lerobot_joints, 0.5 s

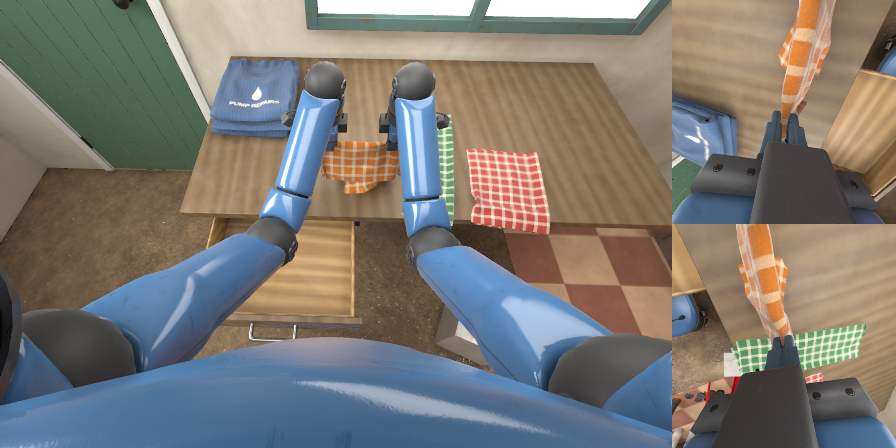R joints -10 36 89 -2 -111 -82, 650 -121 980, 24 0 -97, 97 2 24, 4. L joints -19 38 85 -5 -109 -73, 647 46 979, 24 1 -97, -97 -2 -24, 11. Torso joints 655. Base. Camera 96 3 1562, 47 2 -88, 4 -100 0
{"right_j1.pos": -10.3, "right_j2.pos": 35.8, "right_j3.pos": 89.1, "right_j4.pos": -2.4, "right_j5.pos": -111.1, "right_j6.pos": -81.8, "right_grip.pos": 4, "left_j1.pos": -18.5, "left_j2.pos": 38.1, "left_j3.pos": 84.5, "left_j4.pos": -5.1, "left_j5.pos": -109.5, "left_j6.pos": -72.7, "left_grip.pos": 12, "t1.pos": 654.5, "forward.pos": 0.0, "left.pos": 0.0, "turn_left.pos": 0.0}

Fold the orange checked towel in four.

{"right_j1.pos": -10.4, "right_j2.pos": 35.8, "right_j3.pos": 89.2, "right_j4.pos": -2.4, "right_j5.pos": -111.1, "right_j6.pos": -81.7, "right_grip.pos": 2, "left_j1.pos": -18.5, "left_j2.pos": 38.2, "left_j3.pos": 84.5, "left_j4.pos": -5.1, "left_j5.pos": -109.6, "left_j6.pos": -72.7, "left_grip.pos": 7, "t1.pos": 706.6, "forward.pos": -0.1, "left.pos": 0.0, "turn_left.pos": 0.0}
